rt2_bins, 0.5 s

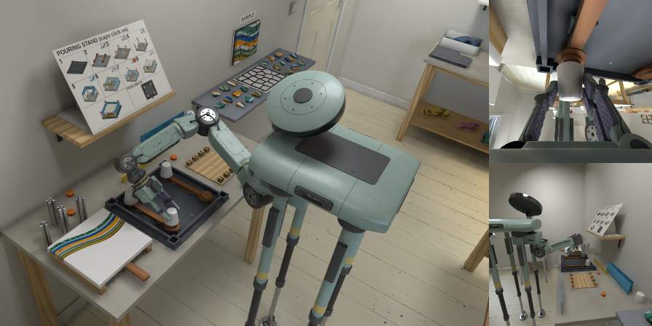R 489 215 916, -68 -18 -71, 26 -97 0, 43. Base. Camera -247 1093 2085, 36 -70 -62, -84 -53 11

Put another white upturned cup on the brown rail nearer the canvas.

0 128 127 113 130 125 128 171 128 128 128
